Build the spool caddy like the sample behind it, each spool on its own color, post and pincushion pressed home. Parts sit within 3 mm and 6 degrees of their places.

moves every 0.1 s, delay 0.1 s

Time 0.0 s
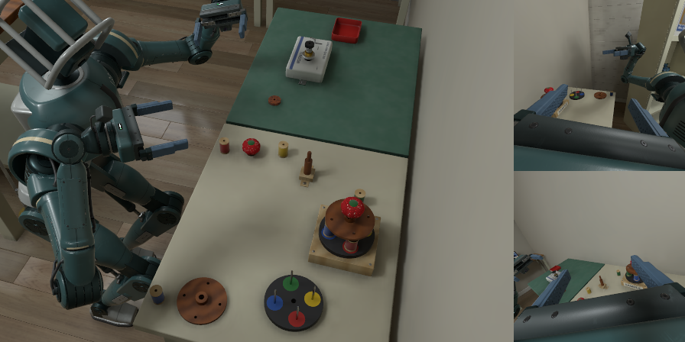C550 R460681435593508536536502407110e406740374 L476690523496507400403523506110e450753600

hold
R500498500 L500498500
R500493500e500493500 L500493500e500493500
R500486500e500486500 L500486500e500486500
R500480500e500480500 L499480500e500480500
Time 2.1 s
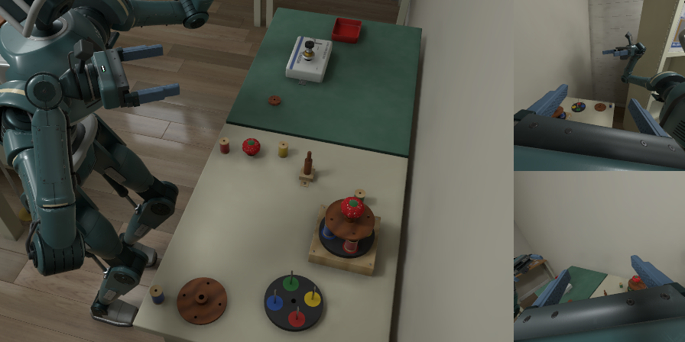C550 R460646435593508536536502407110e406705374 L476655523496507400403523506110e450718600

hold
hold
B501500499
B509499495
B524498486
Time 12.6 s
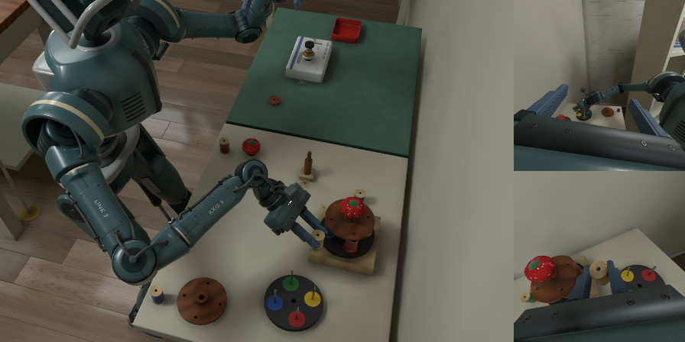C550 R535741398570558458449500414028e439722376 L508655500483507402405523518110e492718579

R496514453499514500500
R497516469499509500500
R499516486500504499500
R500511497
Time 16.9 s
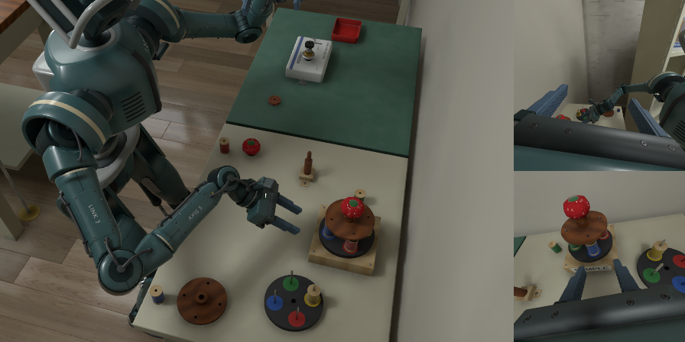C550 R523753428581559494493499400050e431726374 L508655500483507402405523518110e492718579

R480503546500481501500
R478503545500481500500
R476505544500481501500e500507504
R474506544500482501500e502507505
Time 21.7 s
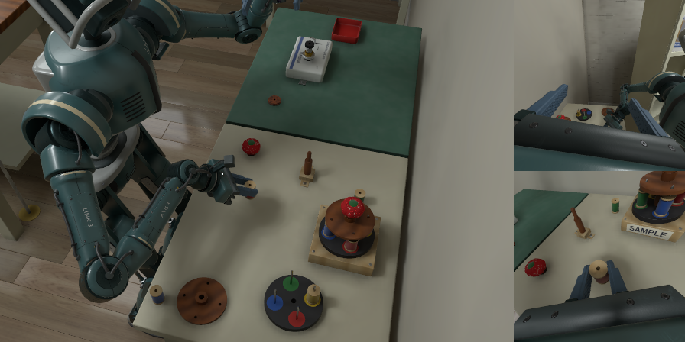C550 R499757448575561524530501405028e421727369 L508655500483507402405523518110e492718579

R519492446500518500500
R519492446500518500500
R518492446500519500500
R517493447500519500500
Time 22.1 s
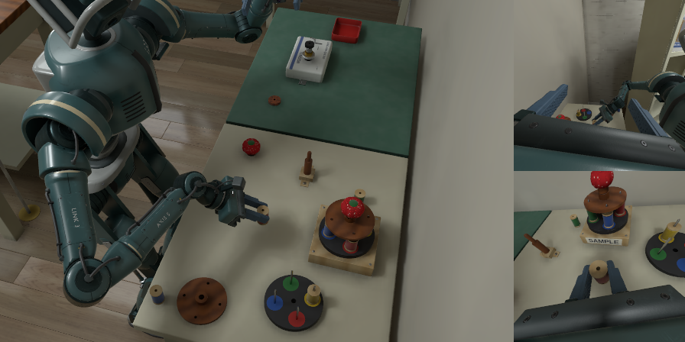C550 R506754428579561506507501400028e416722366 L508655500483507402405523518110e492718579

R518492447499518500500
R518492446499518500500
R517492446500518500500
R516492447500518499500
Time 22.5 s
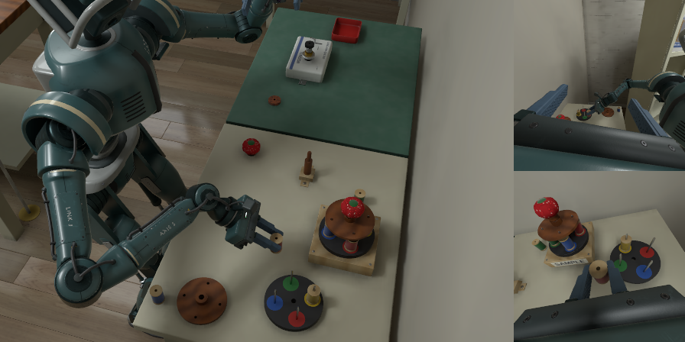C550 R514751401577561482476501403028e415718363 L508655500483507402405523518110e492718579

R516492447500518499500
R516493447500519500500
R515493449500518500500
R514495454500517500500
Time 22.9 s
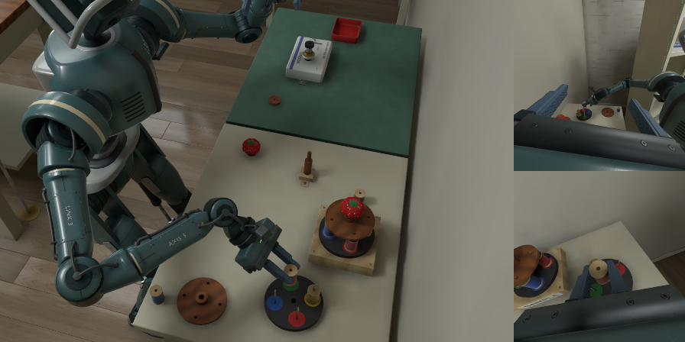C550 R521748381571561464454501411028e416716363 L508655500483507402405523518110e492718579

R509505468499511500500
R505512485499505500500
R501510496
R500503499
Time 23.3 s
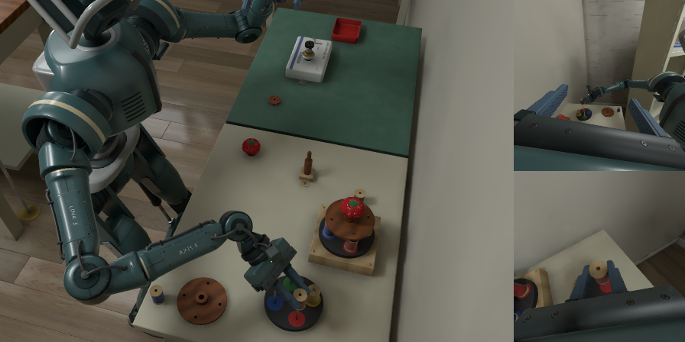C550 R524751370565561454442500419028e420717365 L508655500483507402405523518110e492718579

hold
hold
R499504501
R499508502
R500510501
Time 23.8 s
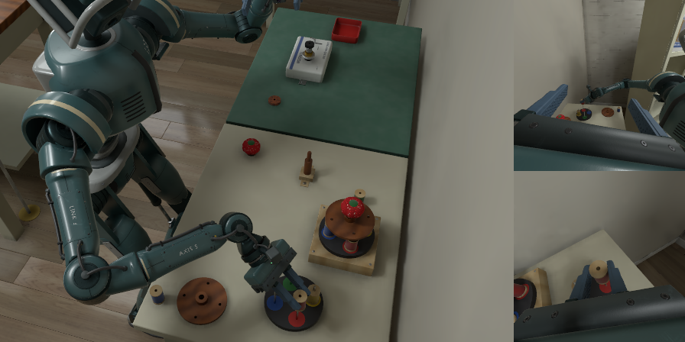C550 R524751370565561454442500419028e419718365 L508655500483507402405523518110e492718579

R500512500
R500518500
R500524500
R500528501
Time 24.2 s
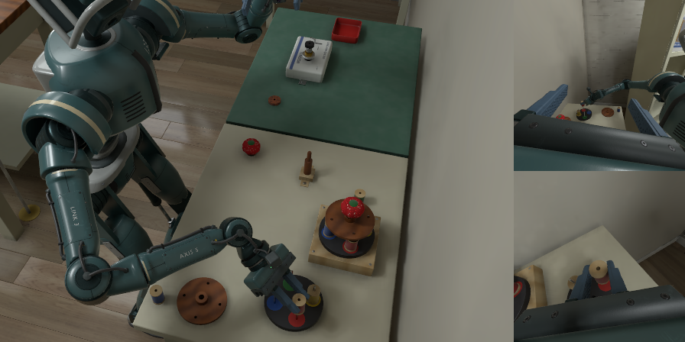C550 R524757370565561454442500419028e419720365 L508655500483507402405523518110e492718579

R500528500
R500522500
R500513500
R500506501
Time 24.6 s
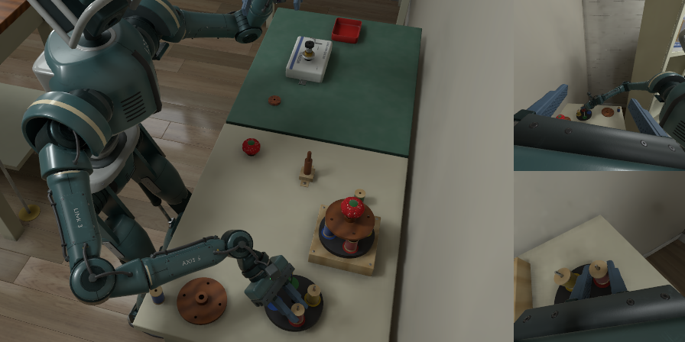C550 R524768370565561454442500419028e419724367 L508655500483507402405523518110e492718579

hold
hold
R500502500501500500514
hold
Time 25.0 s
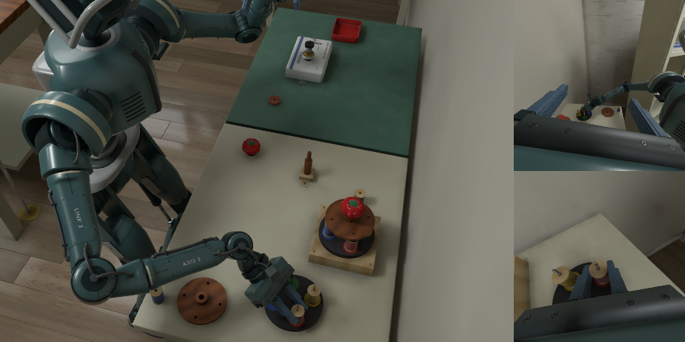C550 R524769370565560454442500419028e419724368 L508655500483507402405523518110e492718579

hold
hold
hold
hold
R496491503
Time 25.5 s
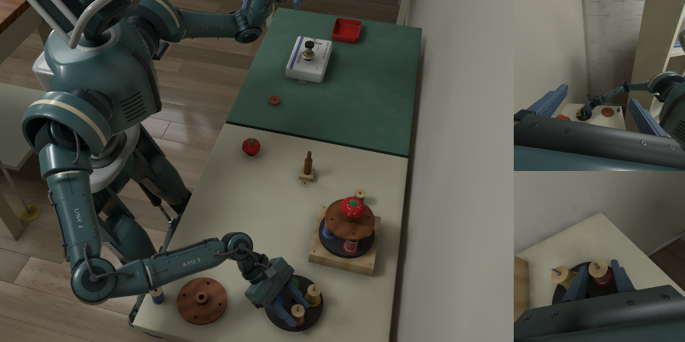C550 R524770370565561454442501419042e419725368 L508655500483507402405523518110e492718579

R491481506
R489473511
R490471517500500500504
R493472527500496501500
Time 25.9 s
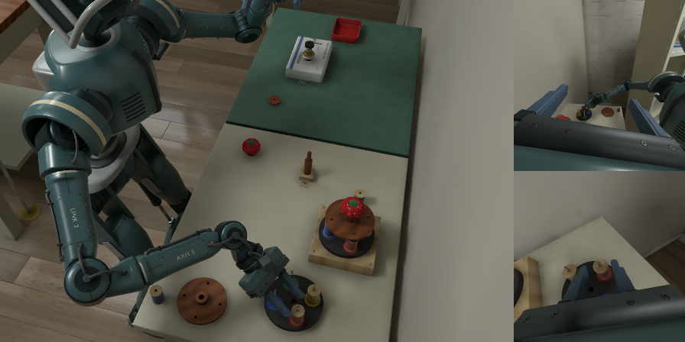C550 R520761373565561454442501419042e417722366 L508655500483507402405523518110e492718579

R497474535500492501500
R501479543500489501500
R505484550500488501500
R507487553500488501500
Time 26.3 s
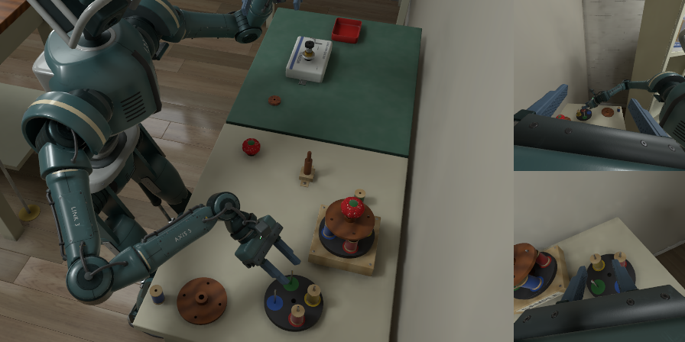C550 R519751390570562463453500412046e420720366 L508655500483507402405523518110e492718579

R508488554500488500500
R508491554500487500500
R507494554500487501500
R507497555500488501500
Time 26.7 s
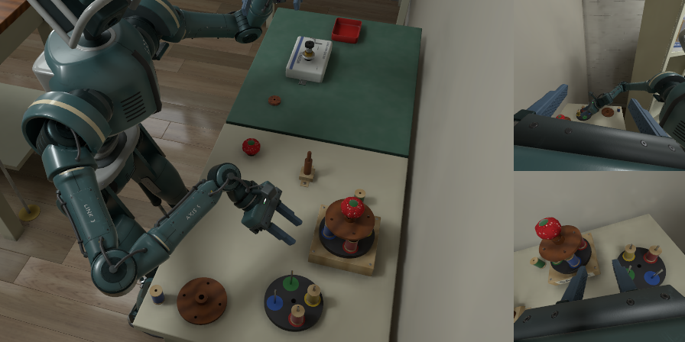C550 R523746416575562478472500404046e432723373 L508655500483507402405523518110e492718579

R507500555500489501500
R507504555500488501500
R507507555501486501500
R507509554501486500500
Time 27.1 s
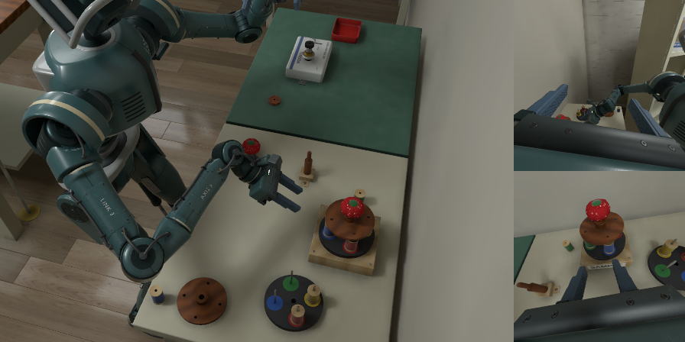C550 R526747440577563492490500400046e443726382 L508655500483507402405523518110e492718579

R506510553500486500500
R506512553500486501500
R506514553500487501500
R505515552501488501500e515510529
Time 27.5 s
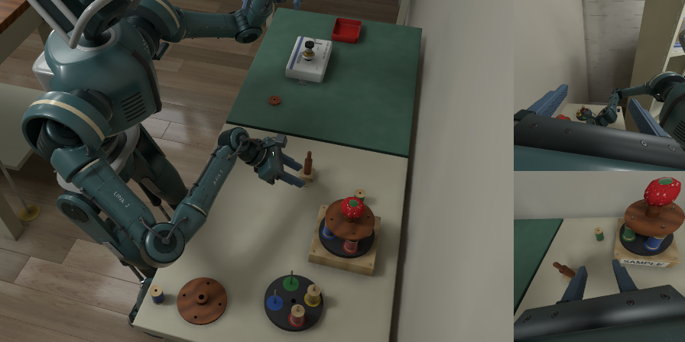C550 R529752460577564506508500400046e450728390 L508655500483507402405523518110e492718579

R504515549501488501500
R503512538500491501500
R503507525500494500500
R501503512
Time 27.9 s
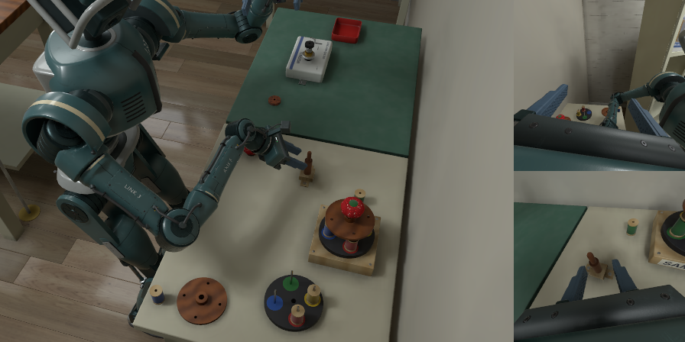C550 R530757479574565517523500403046e456731402 L508655500483507402404523518110e492718579

hold
hold
hold
R507509501
R514518503500499500500
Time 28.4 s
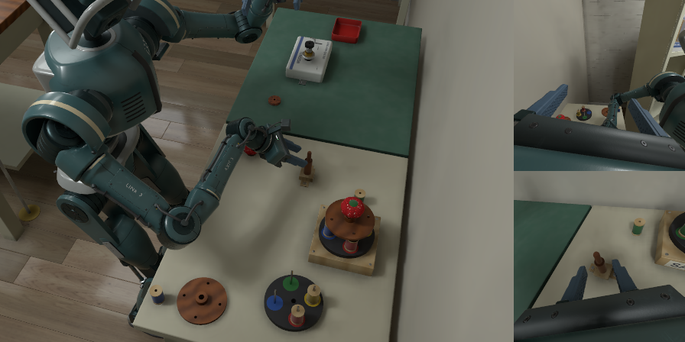C550 R531758481574565519524501403046e456731404 L508655500483507402405523518110e492718579

R517521504
R515518504
R508511502
R502504501
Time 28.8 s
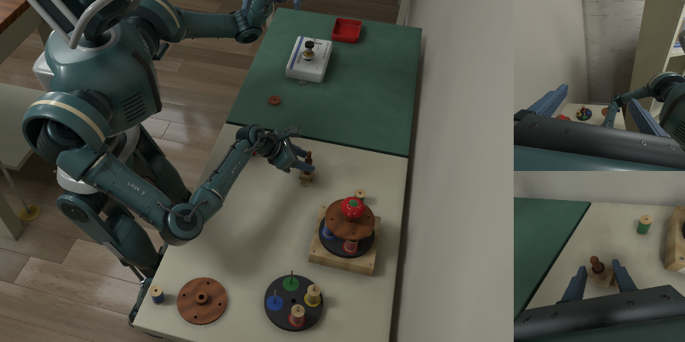C550 R537765482574565519525501403046e457733407 L508655500483507402404523518110e492718579

hold
hold
R500500500500500500460
R500500500500500500460
R500500500500500500460
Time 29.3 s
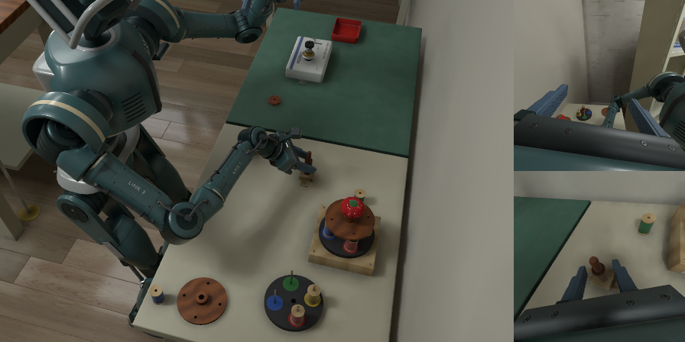C550 R538767482574565519525500403045e457733408 L508655500483507402405523518110e492718579

R500500500500500500464
hold
hold
R500499500
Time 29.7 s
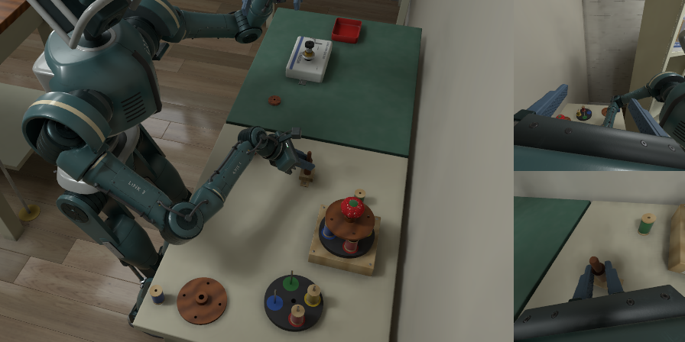C550 R538767482574565519525500403021e457733408 L508655500483507402405523518110e492718579

R500493500
R500486499
R500479496
R499475490
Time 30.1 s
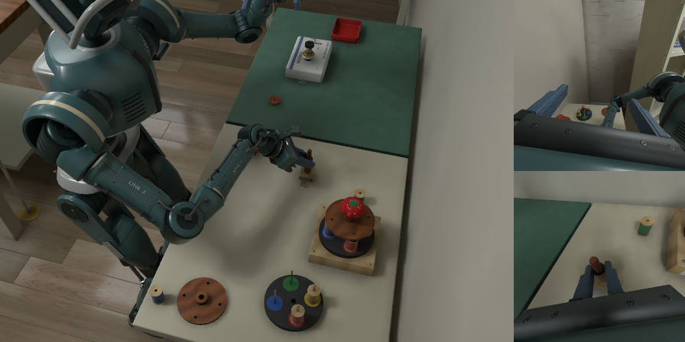C550 R537763482574565519525500403021e458731407 L508655500483507402405523518110e492718579

R497478474501502500500
R494486458500504500500
R493491449500504500500
R493492447500504500500e477495463
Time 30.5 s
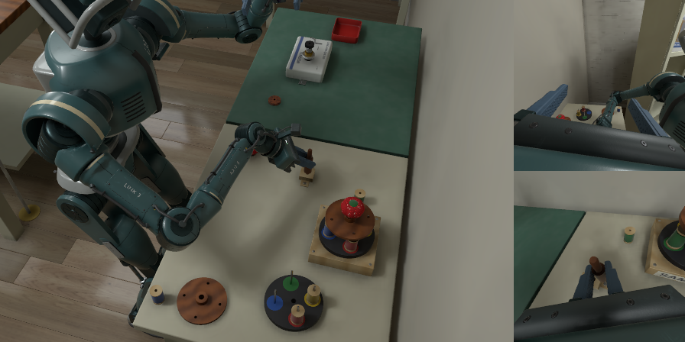C550 R536755472574564517522501403021e456727398 L508655500483507402405523518110e492718579

R493492447500504500500e475495466
R492492448500504500500
R492493448500504500500
R493493447500504500500
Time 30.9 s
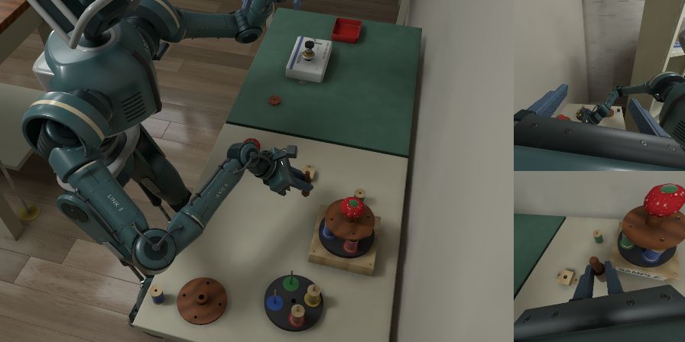C550 R533751449575564513517501401021e445725383 L508655500483507402405523518110e492718579

R493492447500504500500
R493492448500504500500
R493493448500504500500
R493492447500504500500
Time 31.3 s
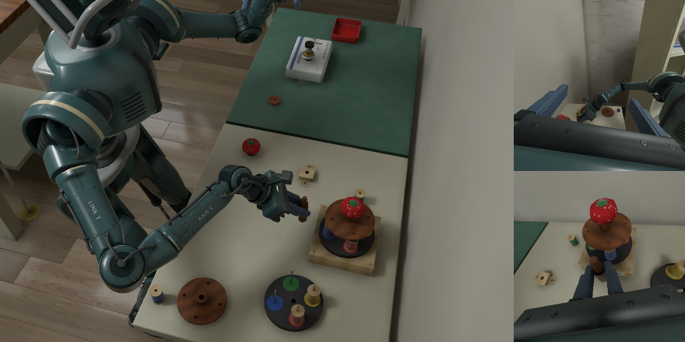C550 R529748426576564509511501401021e432719371 L508655500483507402405523518110e492718579

R493492447500504500500
R493493447500505500500
R492495447500505500500
R492499449499504500500
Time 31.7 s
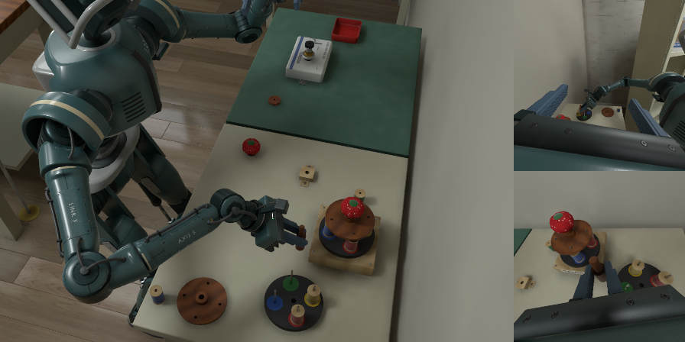C550 R526745403577564504504501400021e419712363 L508655500483507402405523518110e492718579

R494510457499503500500
R496521468500503500500
R497530481
R498533490
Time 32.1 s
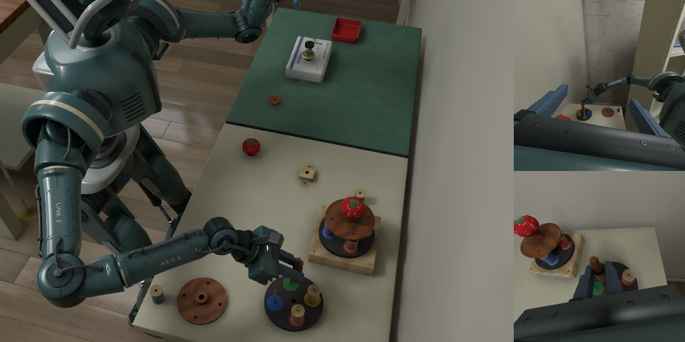C550 R523749385577564500499501400021e410710360 L508655500483507402405523518110e492718579

R499529497
R500522499
R500512500
hold
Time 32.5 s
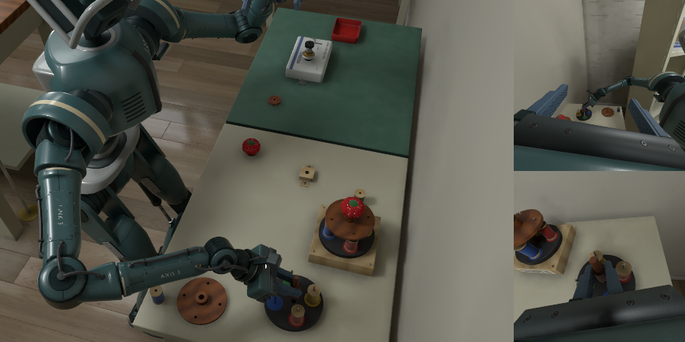C550 R523761382577564499499501400021e410713361 L508655500483507402405523518110e492718579

hold
hold
hold
R501505501
R501510501
